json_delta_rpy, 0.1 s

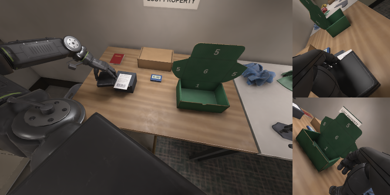R 447 -288 184, 24 28 -93, 59 71 37, 34, tips 12 16 104, 18 63 105, 3 62 105, -11 63 102, -23 64 92. L 334 460 119, -4 -6 -100, -63 77 -2, 81, tips 13 9 103, 18 -90 104, 3 -88 105, -11 -89 102, -24 -84 88. Base. Head 35 55. Camera 111 41 550, 47 32 -82, 57 -82 0

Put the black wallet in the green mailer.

{"left": {"position": {"x": 12.5, "y": -22.6, "z": 2.6}, "rotation": {"roll": 0.6, "pitch": 0.4, "yaw": -1.0}, "grip": 0.88}}
